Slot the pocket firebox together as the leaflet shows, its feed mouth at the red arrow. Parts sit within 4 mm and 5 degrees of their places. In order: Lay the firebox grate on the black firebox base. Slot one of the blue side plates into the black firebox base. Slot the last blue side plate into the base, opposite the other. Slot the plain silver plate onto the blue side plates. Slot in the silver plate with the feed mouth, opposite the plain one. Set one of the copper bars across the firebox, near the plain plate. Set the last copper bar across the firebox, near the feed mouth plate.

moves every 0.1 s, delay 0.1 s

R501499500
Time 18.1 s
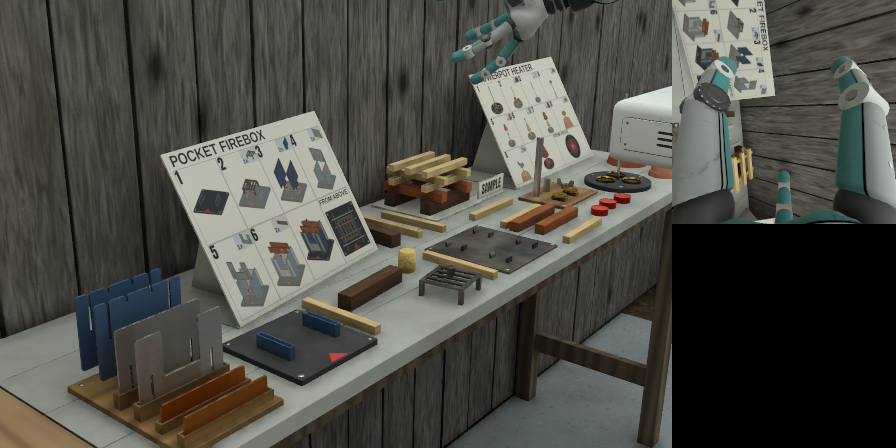C518 R553537630411537528513463592158t500410647i585472647m553573647r447573647l415472647e639435557

Rt500504500i496501500m498497500r502497500l504501500
R500500499t500507500i493502500m496494500r504494500l507502500
Rt500510500i491503500m494492500r506492500l509503500
R500500499t500510500i491503500m494492500r506492500l509503500
Rt500509500i490503500m494492500r506492500l510503500
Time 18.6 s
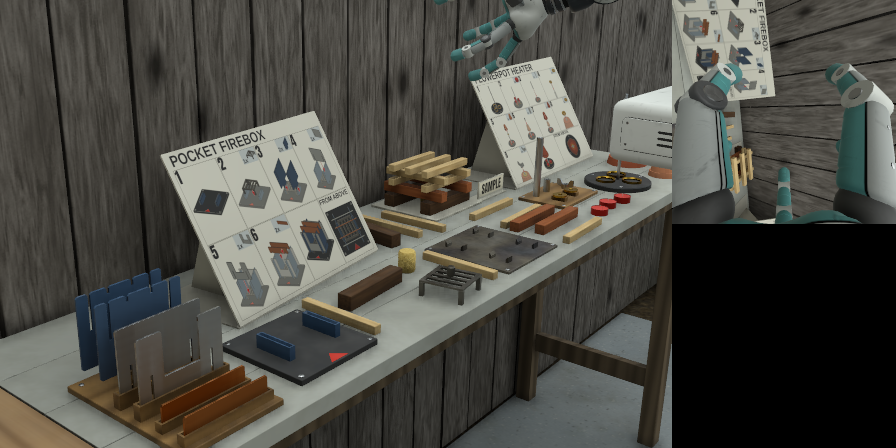C518 R552538629411537528513463592142t500421647i575475647m547564647r453564647l425475647e639435557

Rt500506500i490504500m494491500r506491500l510504500
R502499500t500505500i490504500m494491500r506491500l510504500
Rt500505500i490503500m494491500r506491500l510503500
Rt500506500i490503500m493491500r507491500l510503500
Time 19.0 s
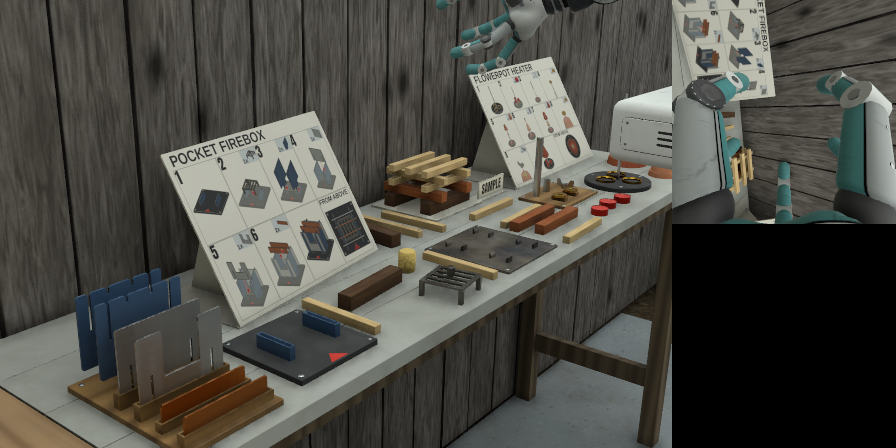C518 R552538629411537528513463592123t500428647i565479647m540555647r460555647l435479647e639435556

R502499500t500507500i489503500m493491500r507491500l511503500
R503498500t500508500i489503500m493491500r507491500l511503500
Rt500509500i489504500m493491500r507491500l511504500
Rt500509500i489504500m493491500r507491500l511504500
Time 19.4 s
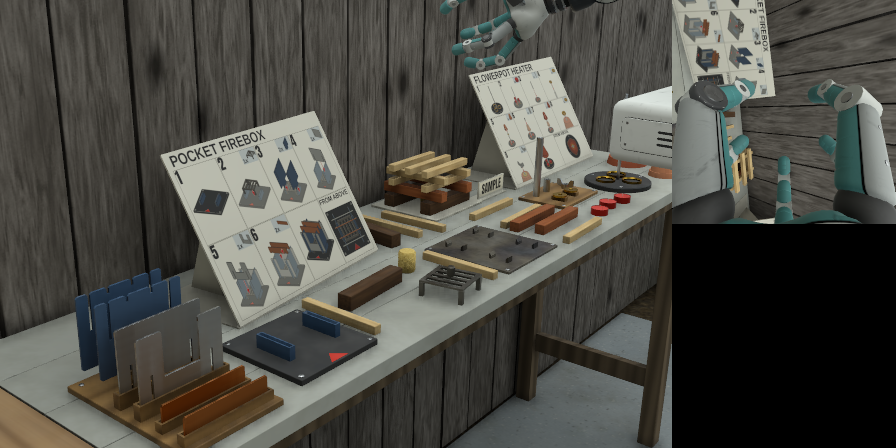C518 R553537629411537528513463592099t500437647i552483647m532544647r468544647l448483647e639435556

Rt500509500i489504500m493491500r507491500l511504500
Rt500509500i489504500m493490500r507490500l511504500
Rt500510500i489504500m493490500r507490500l511504500
Rt500510500i489504500m493490500r507490500l511504500
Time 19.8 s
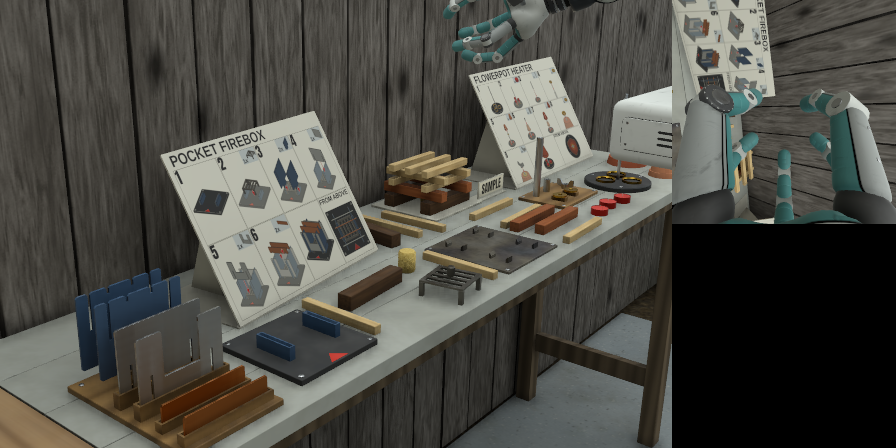C518 R553537629411537528513463592073t500448647i540487647m524533647r476533647l460487647e640435556

Rt500511499i489503499m493490499r507490499l511503499
Rt500511499i488503499m493490499r507490499l512503499 B500507500
Rt500511500i488503500m493490500r507490500l512503500 B501520500
Rt500511500i493502500m497496500r503496500l507502500 B502535500
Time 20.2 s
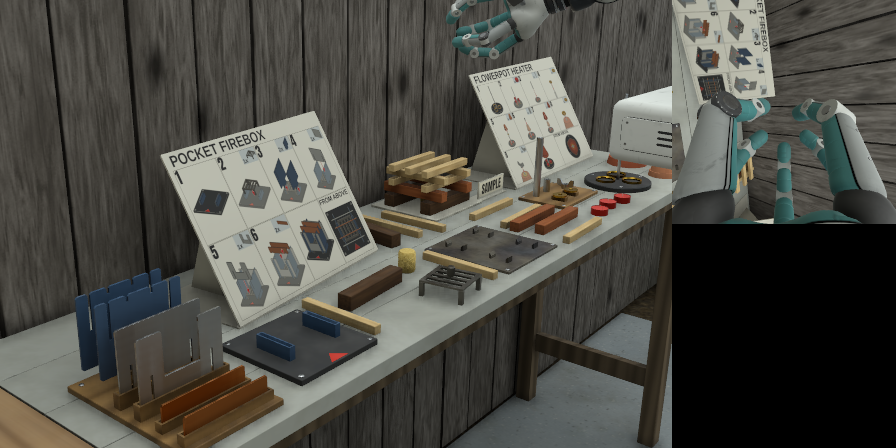C518 R552537628411537528513463592045t500462646i526491647m516522647r484522647l474491647e639435555

R496500496t500511500i495502500m497496500r503496500l505502500 B503546500
Rt500511500i497501500l503501500 B503551500
Rt500504500i498501499m499498499r501498499l502501499 B503551500
Rt500503498i492503497m495493497r505493497l508503497 B502546500
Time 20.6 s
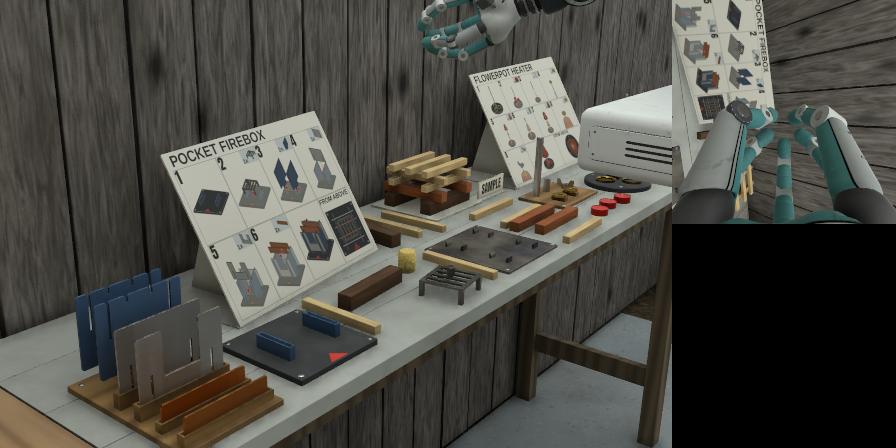C518 R536537614411537528513462592029t500475647i520493647m512517647r488517647l480493647e625435543

Rt500502500i499501500m499499500r501499500l501501500 B502536500
Rt500501500i501500500l499500500 B501523500
Rt500503500i498501499m499498499r501498499l502501499
Rt500501501i501499501m501501501r499501501l499499501
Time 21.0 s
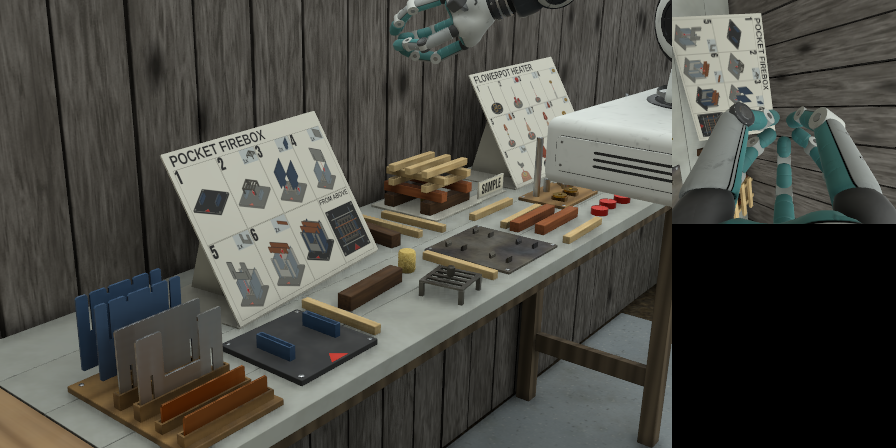C518 R525537604411537528513462592023t500477646i518494646m511515646r489515646l482494646e613435532

Rt500499500i501500500m500501500r500501500l499500500
Rt500503498i497501498m498497498r502497498l503501498
Rt500502500i501500501m501501501r499501501l499500501
Ri502499501m501502501r499502501l498499501
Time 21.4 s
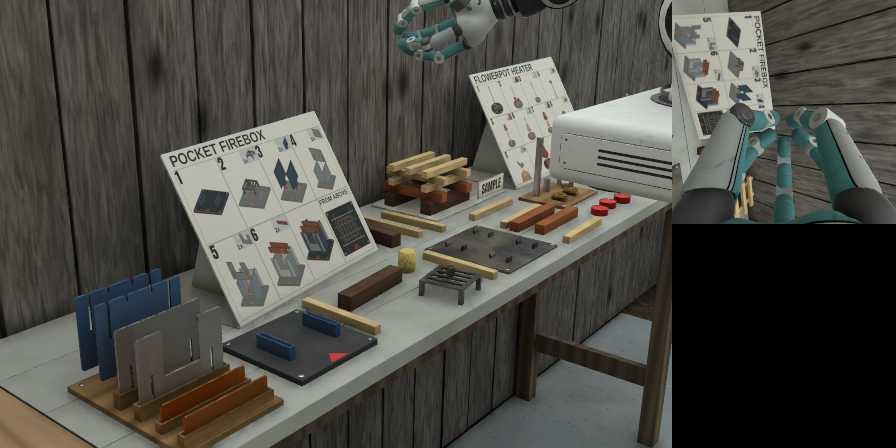C518 R527537605411537528513463592020t500480645i516495645m510513645r490513645l484495645e613435532

hold
hold
R502500501
R501506502
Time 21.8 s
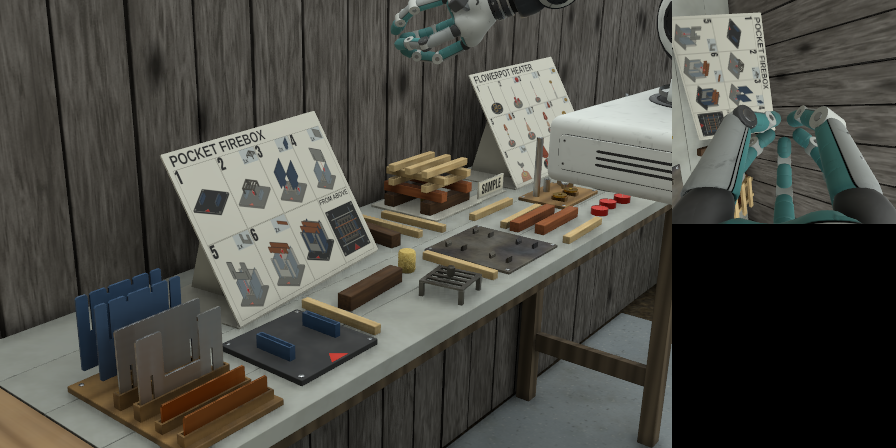C518 R526537605411537528513463592024t500480647i519494646m511516647r489516647l481494646e613435532

R500513503499500499500
R501525505497501497500
R504536505495502495500
R508543503493504493500
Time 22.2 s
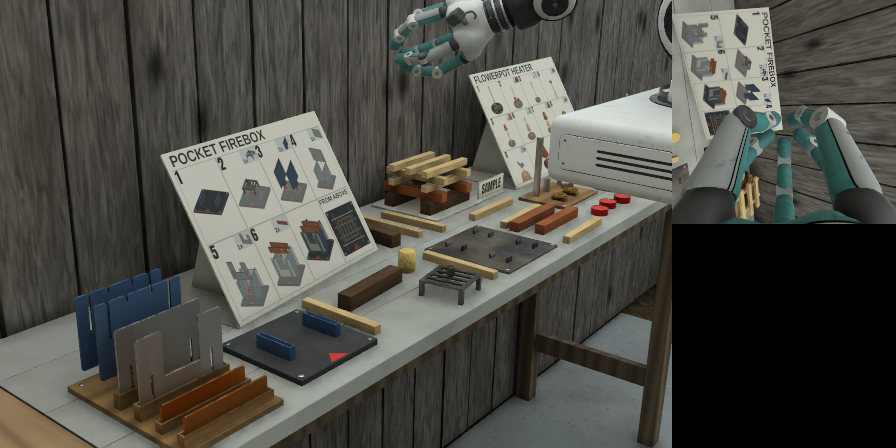C518 R527548607413542527513466593024t500480647i519494646m511516647r489516647l481494646e608437541

R512546501491505491500
R516546497490505489500
R519545495490505489500
R521544492490505489500
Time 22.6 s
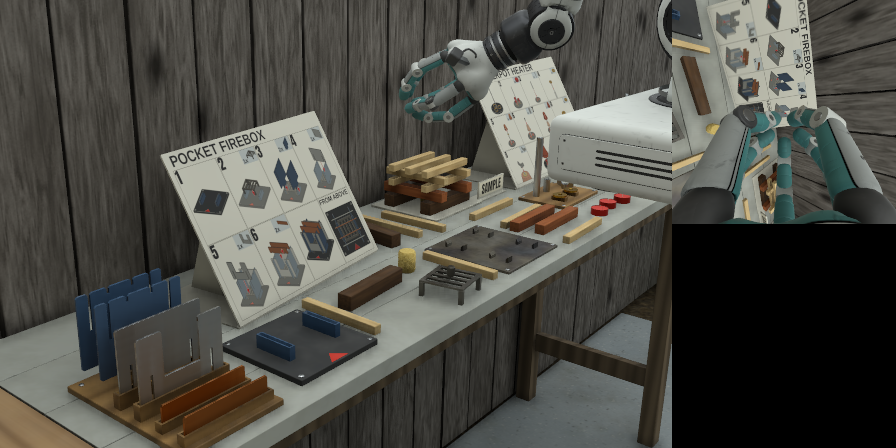C518 R533569606423558526516477596024t500480647i519494646m511516647r489516647l481494646e602441552

R522543490490505489500
R523543489490504489500
R523543488490504489500
R521543488490505490500
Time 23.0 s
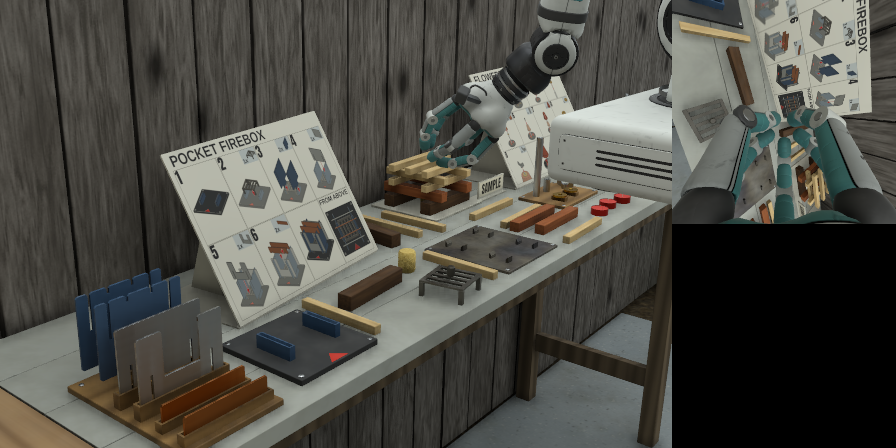C518 R542587602433571522519488597024t500480647i519494646m511516647r489516647l481494646e599444559

R519543488490505490500
R517545489491504491500
R513546490494503493500
R507545493497502496500
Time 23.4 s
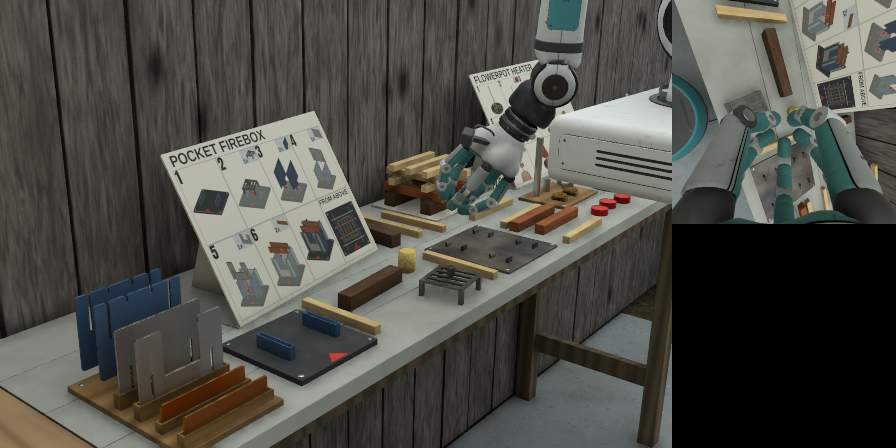C518 R550610596446583515525499597024t500480647i519494646m511516647r489516647l481494646e591457575

R501541495
R498530498
R497517500
R499507500
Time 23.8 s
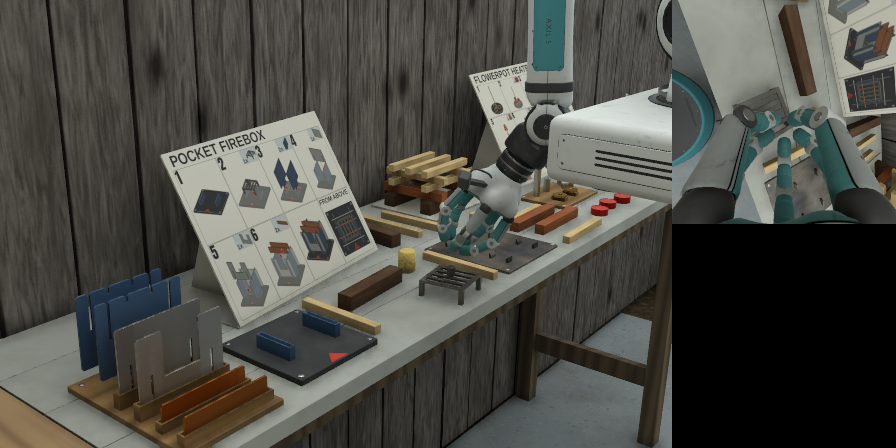C518 R549623595447584514526500597024t500480647i519494646m511516647r489516647l481494646e585468584

hold
hold
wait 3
R500499499
hold
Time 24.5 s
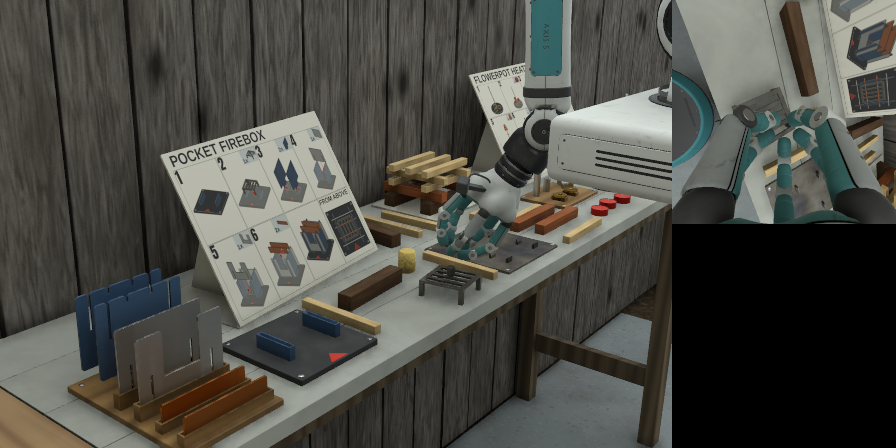C518 R549624595447584514526500597024t500480647i519494646m511516647r489516647l481494646e584470585

hold
hold
R501505498499500499500
R500511497
R500516497
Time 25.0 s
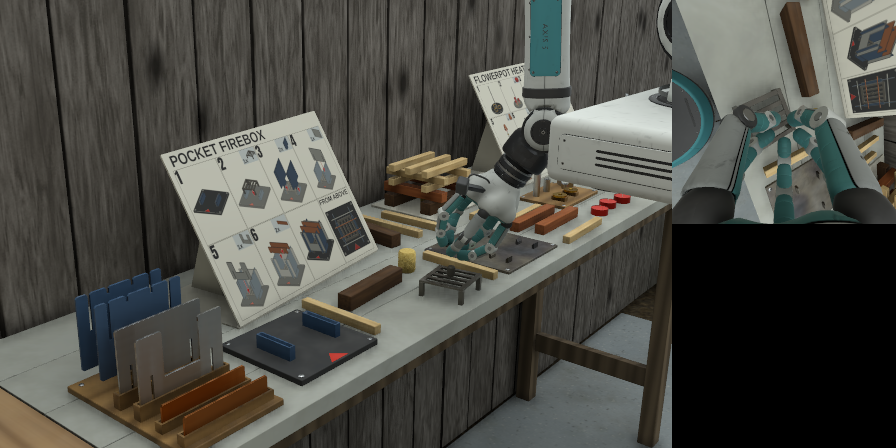C518 R549626595448584514526500597024t500480647i519494646m511516647r489516647l481494646e582472586

R501518498t500502500i499501500m499498500r501498500l501501500
R501515499t500505500i496502500m497496500r503496500l504502500
R502511499t500505500m497496500r503496500
R501506500t500505500i495501500m497495500r503495500l505501500
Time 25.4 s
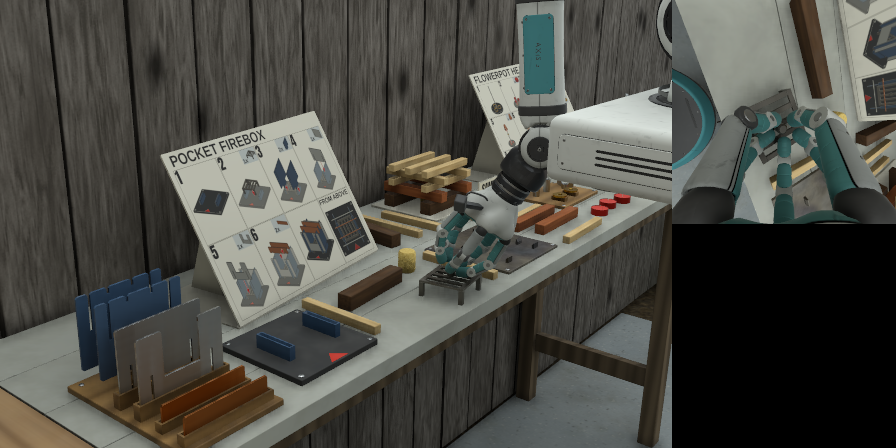C518 R549633594448584513526501597018t500483647i517495647m510514647r490514647l483495647e580479590

R501501500t500505500i495501500m497495500r503495500l504501500
Rt500505500i495501500m500499500r503495500l503501501
Rt500501499i498500499m499498499r501498499l499500500
Rt500504497i494502496m495493495r504495496l505501497
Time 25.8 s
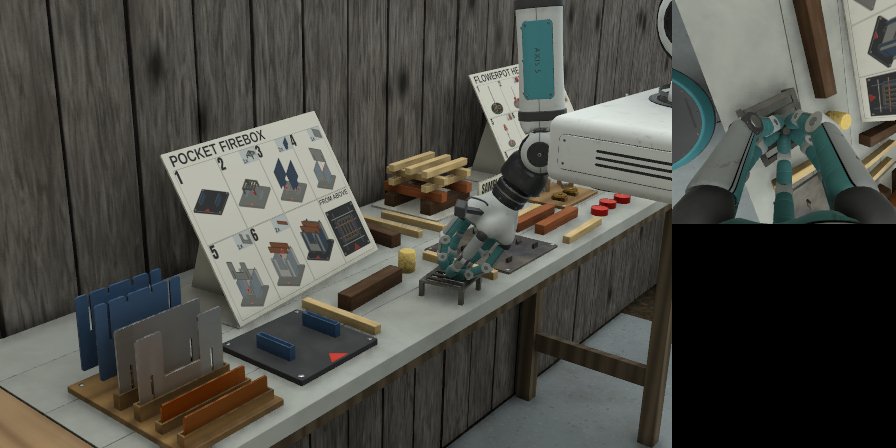C518 R549634594448584513526500597012t500487648i515495648m509512648r492511648l487496647e580479590

Rt500508495i489503493m492488493r507491493l509503494
Rt500510494i486504491m491487491r508488491l512504492
Ri487504492r508489492l512504493
Rm492488492
R501495500t500509495
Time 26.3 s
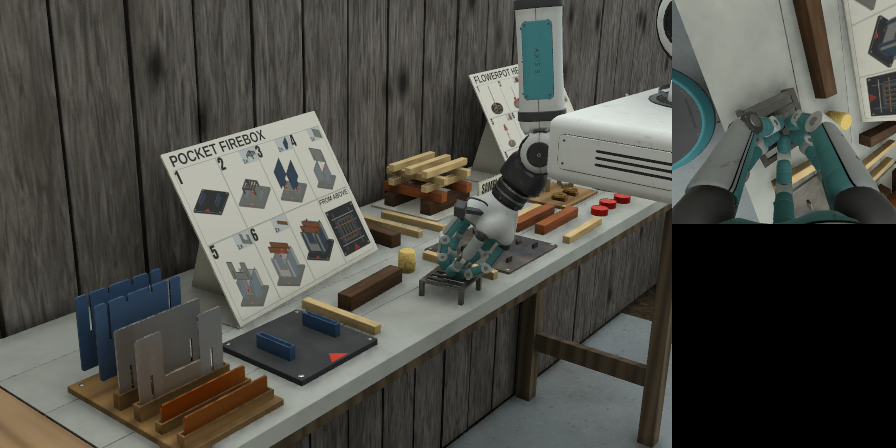C518 R549634594448584513526500597009t500487646i513496646m507511647r493510646l488496645e579479590

R501491500
R501485500
R501481499
R501480499
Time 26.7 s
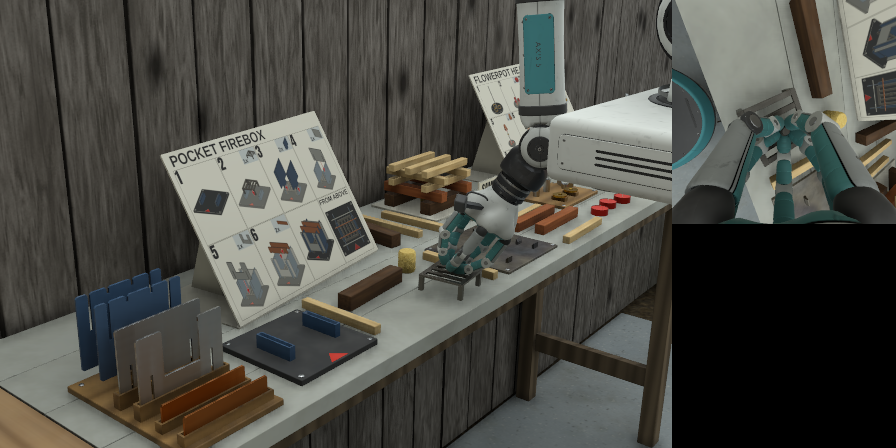C518 R549629594448584514526500597009t500487646i513496646m507511647r493510646l488496645e581474587

R501482500
R501489500
hold
hold
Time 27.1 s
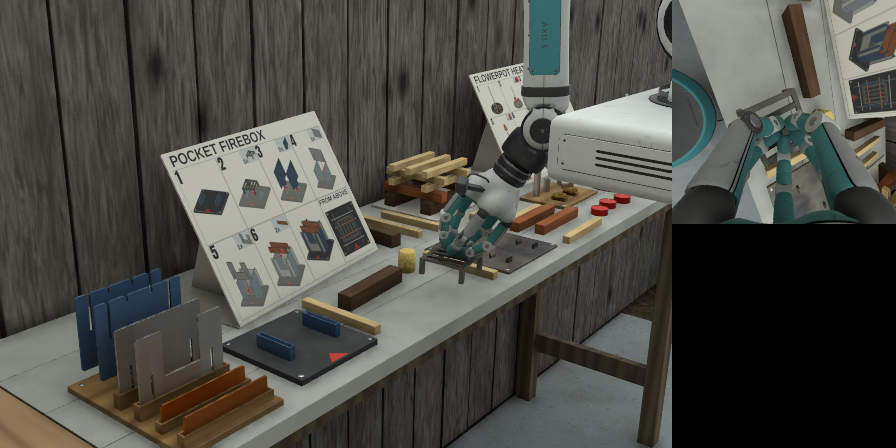C518 R549624594448584514526500597009t500487646i513496646m507511647r493510646l488496645e583469584

R499494495
R497487488
R490482476500499500500
R482480467499498500500
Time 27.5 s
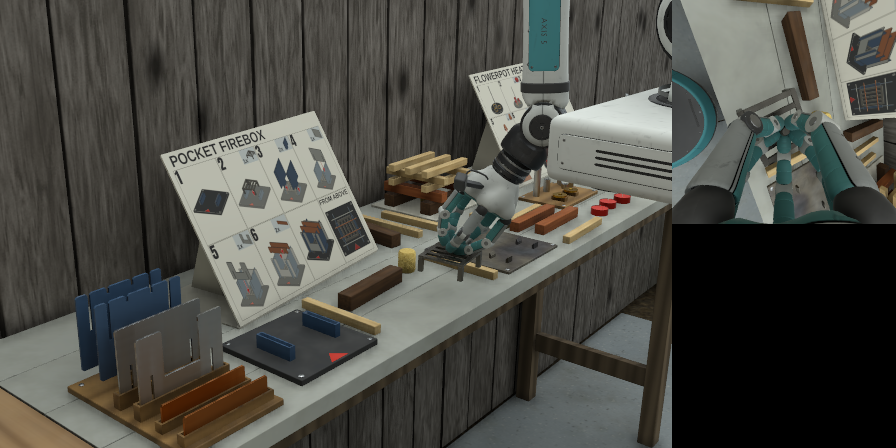C518 R547620591448584513525500597009t500487646i513496646m507511647r493510646l488496645e581465578

R477483465493497500500
R477486468488497498500
R479489475487498494500
R481492479488499492500
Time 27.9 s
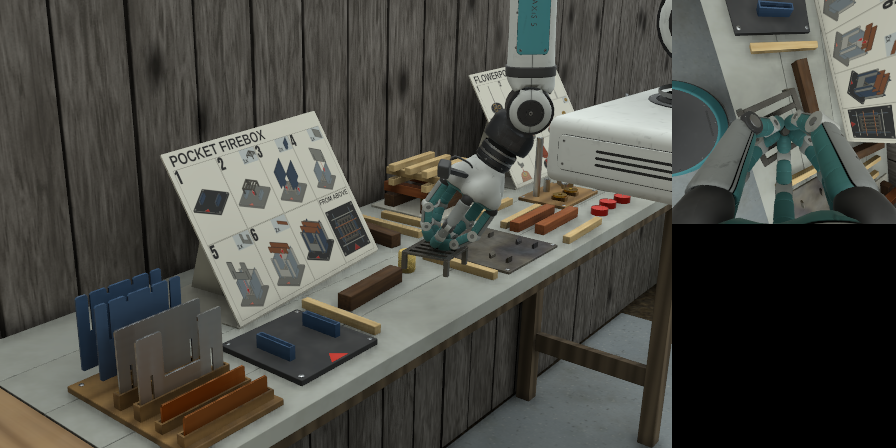C518 R537614576450587501522511597009t500487646i513496646m507511647r493510646l488496645e576458566

R483494483492499491500
R484494485497499491500i488504493m493487492l511503494
R485495485500499491500
R485496485501499492500
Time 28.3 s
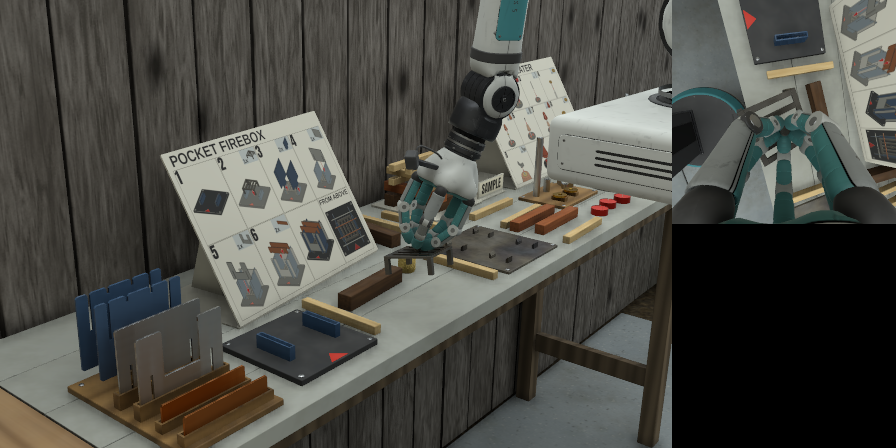C518 R529612568462592493523517596009t500487646i513496646m507511647r493510646l488496646e572455556

R483496486503500492500
R479496484507501493500
R476496480510501495500
R480497482509501497500
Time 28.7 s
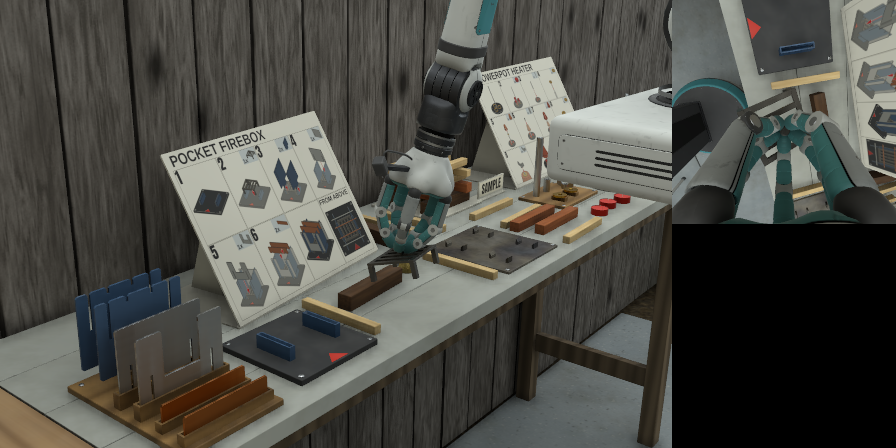C518 R521611561473596500524506597009t500487646i513496646m507511647r493510646l488496646e567454545

R488498489506502499500
R493498496503502500500
R496498498502501501500
R497499497503501502500
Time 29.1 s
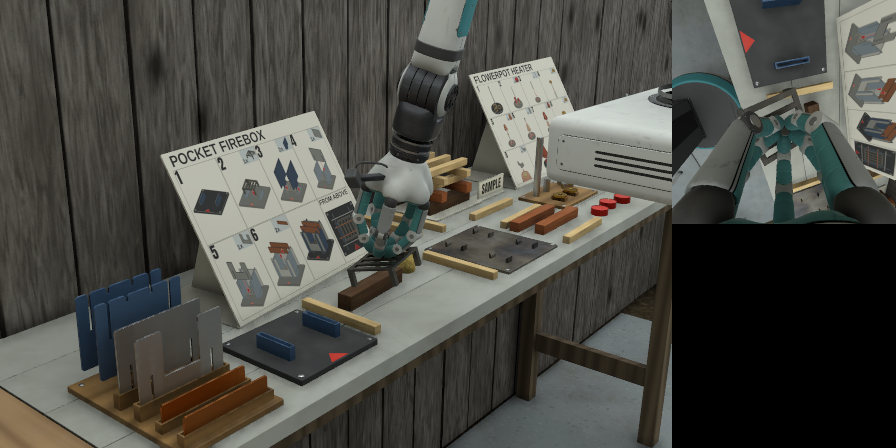C518 R515610557476597509526498596009t500487646i513496646m507511647r493510646l488496646e565454540

R497500495503501503500e497502494
R496500494502501504500e491500496
R492503494502501505500e487503496
R491508492502501505500
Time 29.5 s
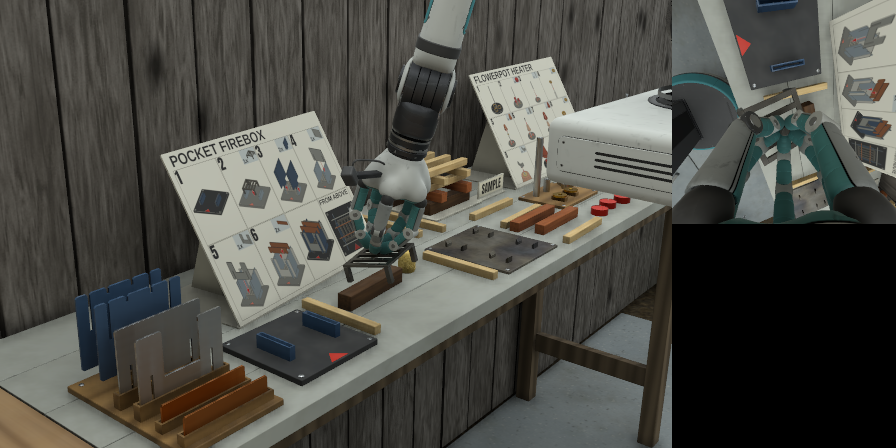C518 R514609557475596513527495596009t500487646i513496646m507511647r493510646l488496646e564454539

R489504491503501505500
R490501491503501504500
R494499494502501502500
R494499495502503504500
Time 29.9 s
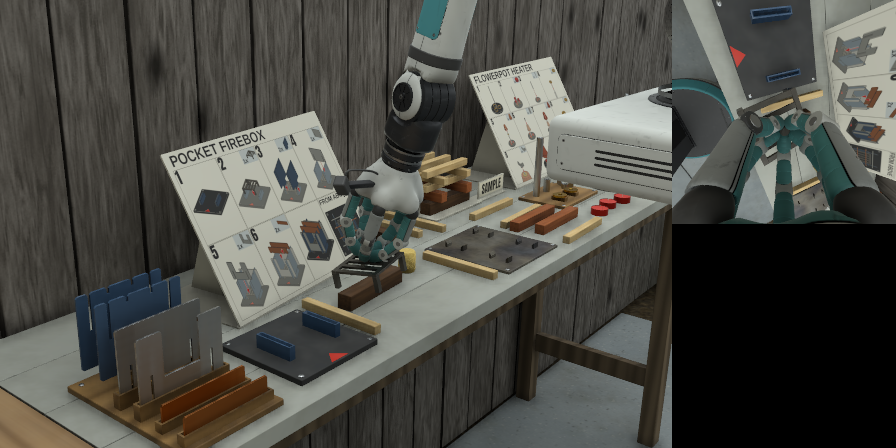C518 R510611554470594516529492595009t500487646i513496646m507511647r493510646l488496646e562456536

R488501492502504508500
R483502489501505511500
R475504486499505512500t500510495i488503493m494487492r507490493l512503493
R466507483497503513500
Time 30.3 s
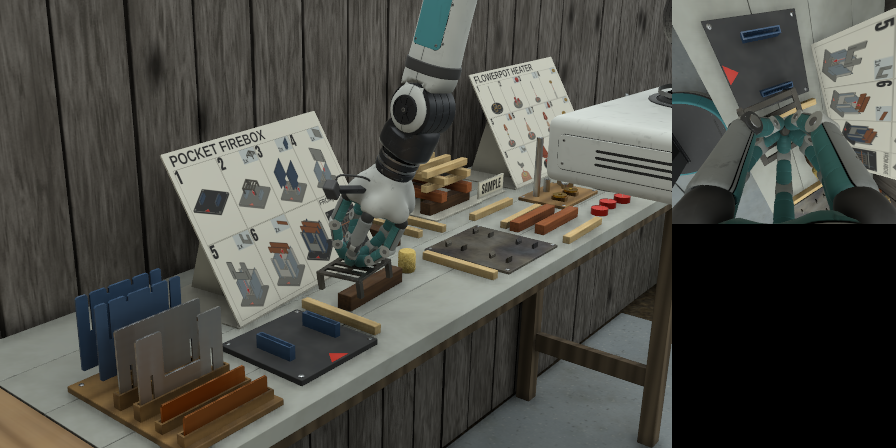C518 R504612551462590521535493593009t500487646i513496646m507511647r493510646l488496646e559458533

R462513483497502509500
R464519485499501504500
R475520490
R490517496
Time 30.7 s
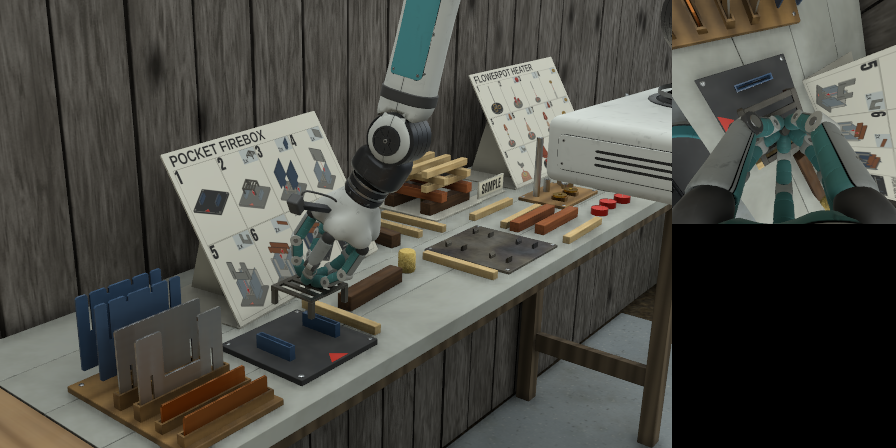C518 R487618544452585520539500592009t500487647i513495646m508510647r493509646l488496646e549467529

R500510500
hold
R502499500
hold
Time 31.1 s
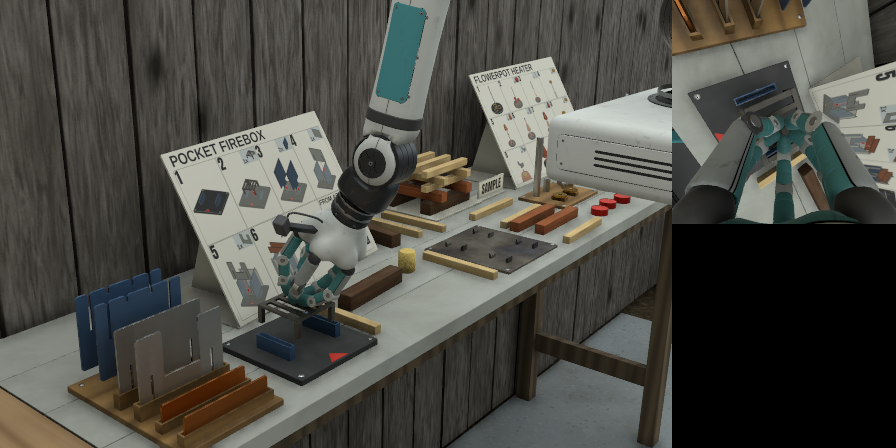C518 R484623543452585520539500592009t500487647i513495646m508510647r493509646l488496646e545472528

hold
R502500500498500500500
R503503500497500499500
R504505500497500499500
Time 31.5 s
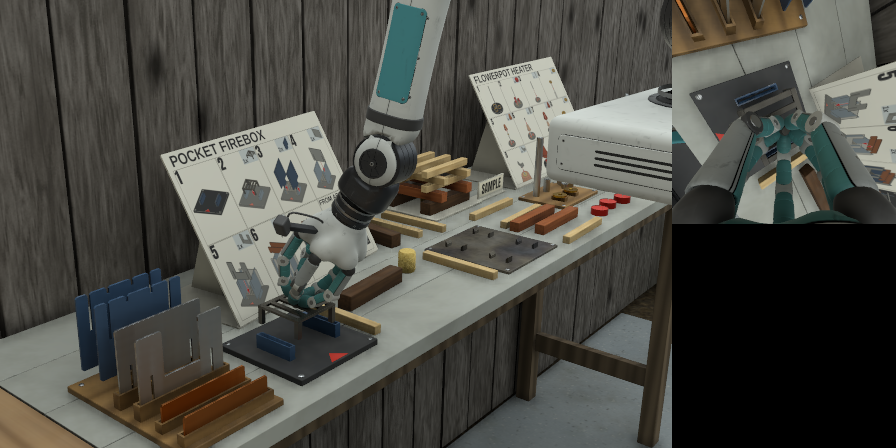C518 R485624543452586518539502592009t500487647i513495646m508510647r493509646l488496646e545473529

R503505499
R502506499
R501508499
R501509500
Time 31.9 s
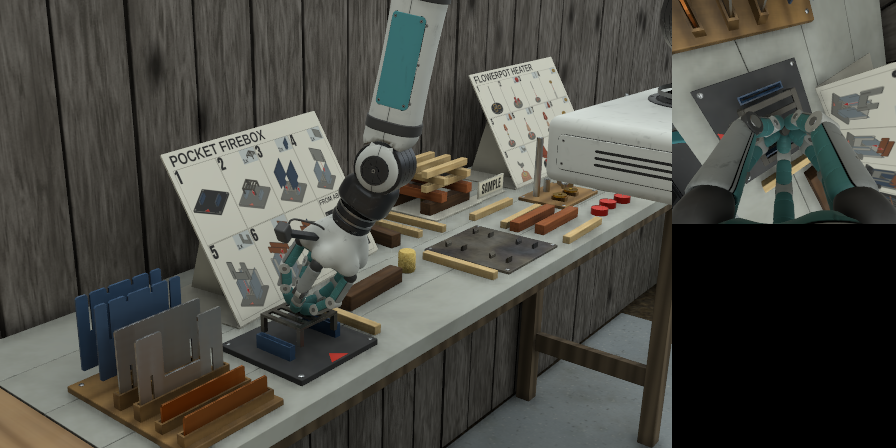C518 R485627543453586517539503592009t500487647i513495646m508510647r493509646l488496646e544474530

R501508500
R501506500
R502504500
R502502500
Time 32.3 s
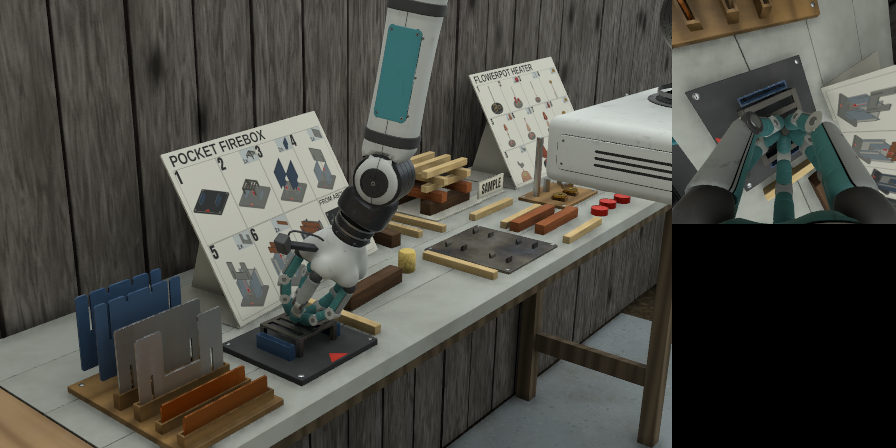C518 R485631543453586517539503592009t500487647i513495646m508510647r493509646l488496646e542479530

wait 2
R501499500t500508496i491502496m495491495r504493496l508502496
R501498500t500502499i497501499m499497499r501498499l502500499
Rt500499500i501500500m500501500r500501500l499500500
R501497501
R501494501t500499499i501500499m501500499r500501499
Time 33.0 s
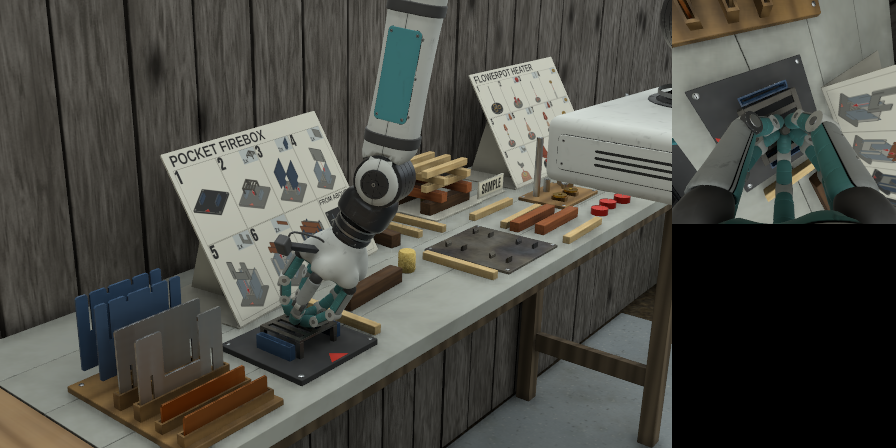C518 R485631543453586517539503592012t500485647i515495647m508512647r493511647l487495646e542478530

R502488500m501500499r499501499l499500499
R503478499t500497500i503499500m502503500r498503500l497499500
R503469499t500495500i505498500m503505500r496505500l494498500
R503466500i503499500l495499501
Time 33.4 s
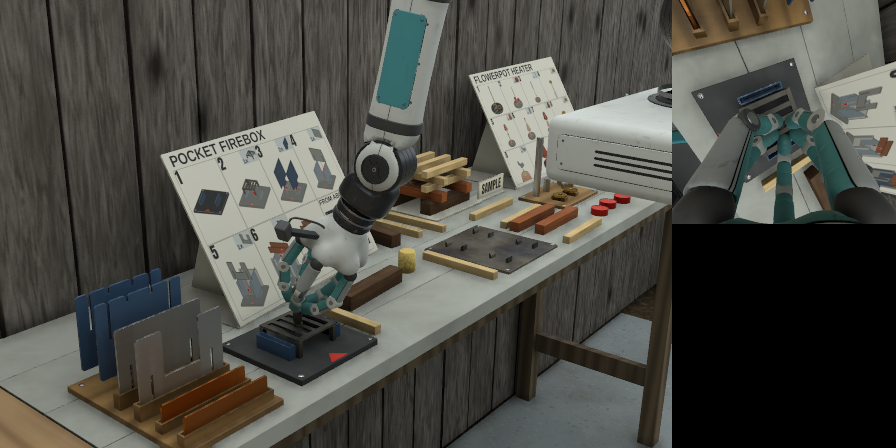C518 R485622542452586517539503592018t500482647i517494646m510514647r491513646l485495645e546471529

R503467500l497499501
R503475500
R502485499r499501501
R502493500l499500500
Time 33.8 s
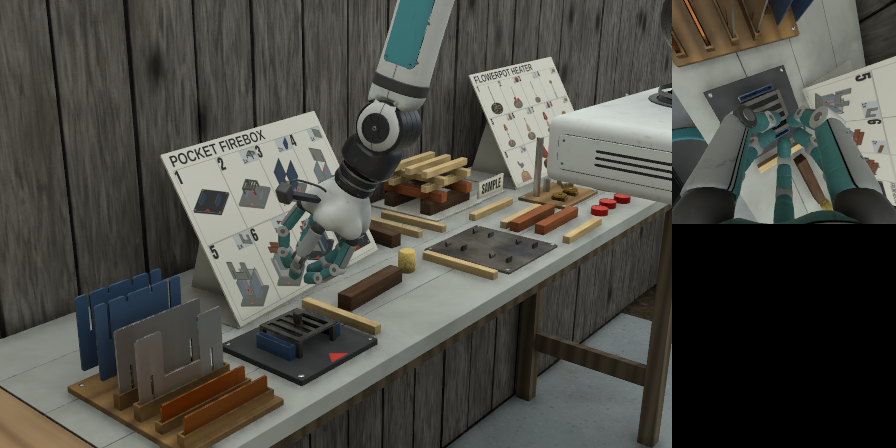C518 R486612542452586517539503592023t500480646i519494646m512516647r489516646l482494646e553463529

R501497500
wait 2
Ri501500501l499500501
Rt500490503i513496505m506508503r494508503l487496505
Rt500467508i536488507m519526507r481526507l456486507
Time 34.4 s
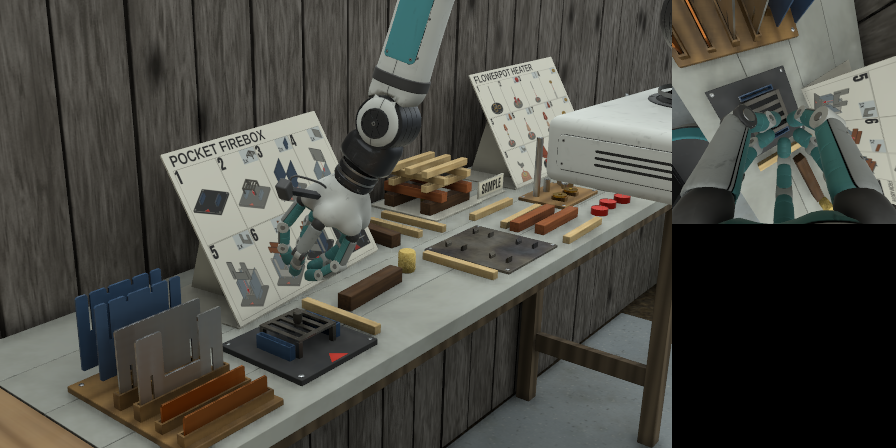C518 R486611542453586517539503592025t500480647i519494647m512516647r488517647l480494647e554462529

Rt500446504i569478497m531543504r469543504l425475493
Rt500445497i580474479m534547497r466547497l424475480
Rt500460492m525534493r475534493l448483477
hold
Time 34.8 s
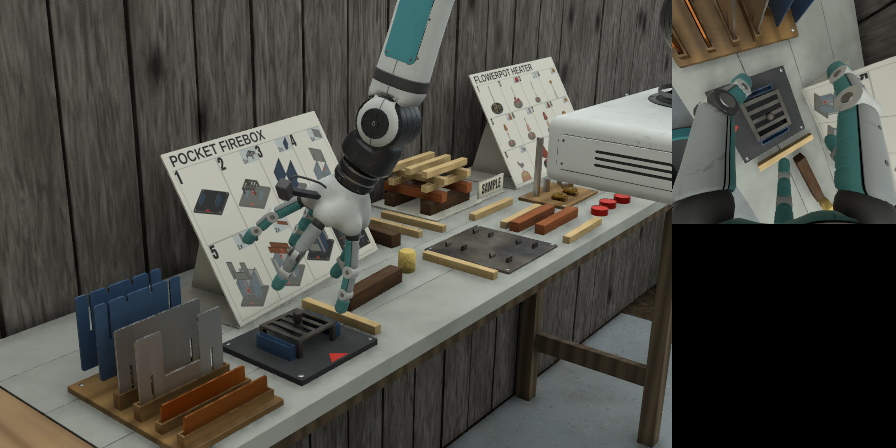C518 R486611542453586517539503592148t500417649i601467639m548565650r452566650l399467638e554462529

Ri512496491l489497491
Rl495498496
Rt500501500
Rt500507501m499499500r501499500l498499499
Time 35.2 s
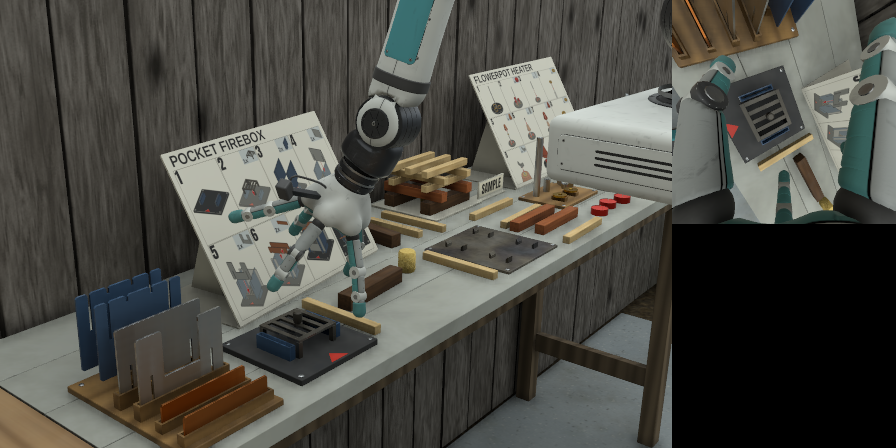C518 R486611542453586517539503592158t500409646i612464630m553572647r447573647l388463630e554462529

R500497500t500511501m497496500r503496500
R497496499t500512500m495493500r505493500
R493493498500498501500t500509500m494492500r506492500
R489492497500497501500t500507499m494492499r506492499
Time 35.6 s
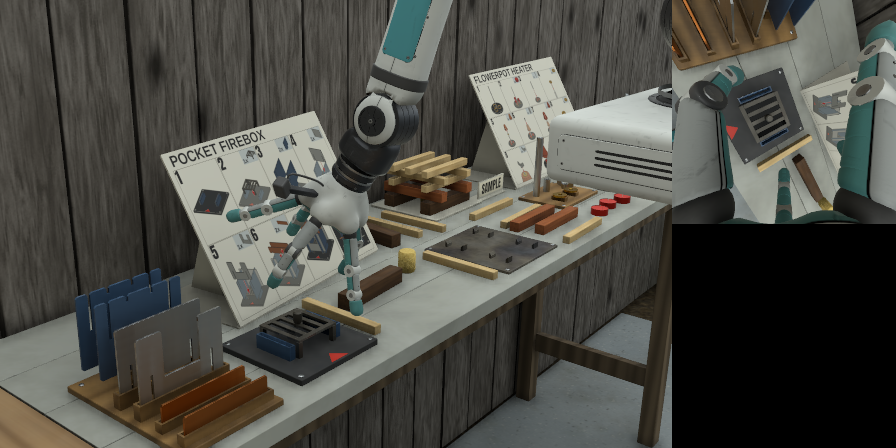C518 R484610542452586516538504593143t500423647i611464631m547565647r453566647l388464630e554462528

R486490496500495500500t500505500m494492500r506492500
R483489494501492499500t500504500m494491500r506492500
R483489495502490499500t500505500m493491500r506491500
R483490495502490499500t500506500m493491500r506491500
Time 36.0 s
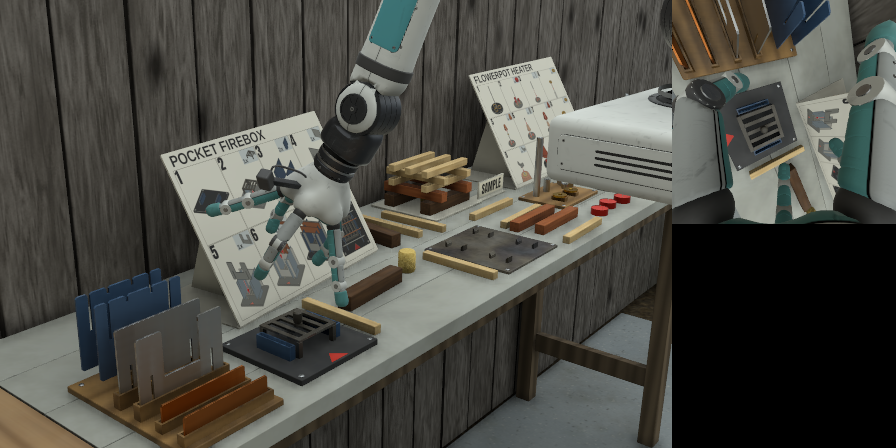C518 R476606539451586512527502596122t500429647i611464631m540555647r460555647l389464630e554461528

R484491495501490499500t500507500m493491500r506491500
R485492495501489498500t500507500m493491500r506491500
R485493496501489498500t500508500m493490500r507491500
R484493496501489499500t500508500m493490500r507491500
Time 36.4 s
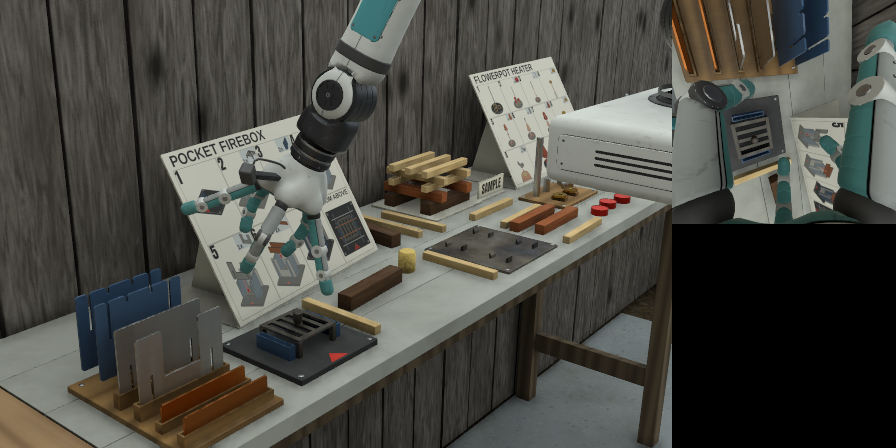C518 R469603537452588506511499599098t500438647i611464631m532544647r467545647l389464630e554462529

R484494496501490499500t500508500m493490500r507491500
R484494495500489499500t500508500m493490500r507490500
R485494495500489499500t500509500m493490500r507490500
R485494496500489499500t500510500m493491500r507490500
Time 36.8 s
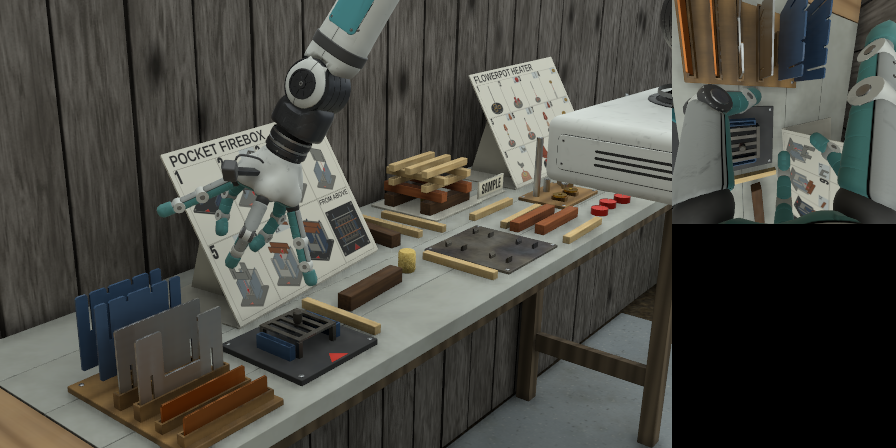C518 R461601535454589500495498600073t500448647i611464631m523532647r475534647l389464630e552464529

R485495496500489499500t500511500m493491500r507490500
R485496496500489500500t500511500m493491500r507490500
R485496496499489500500t500511500m493490500r507490500
R485496496499490499500t500511500m493490500r507490500
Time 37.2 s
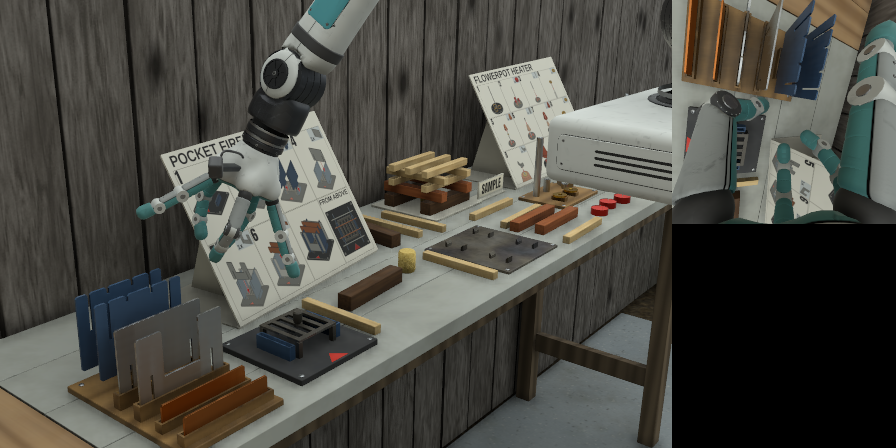C518 R454599533456589492478498598046t500462647i611464631m516522647r483522647l389464630e550467531

R485497495499490500500t500511499m497495499r504495499
R485497495499489500500t500511500m497495499r504494499
R486498496499489500500t500511500
R486498496499489501500t500509500m499499500r501499500
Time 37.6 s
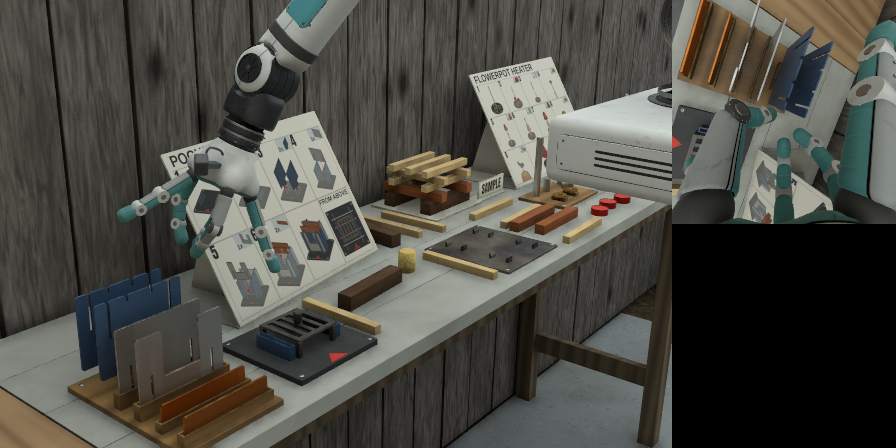C518 R447599531458589484463500593025t500476647i611464631m511515646r489515647l389464630e546472532

R485499496499489501500t500503498i501500499m497496498r503496498l499500499
R485499496499489501500t500501500m499499500r501499500
R485499496498490501500t500503500
R486500496498490501500t500503499m500500499r501499499
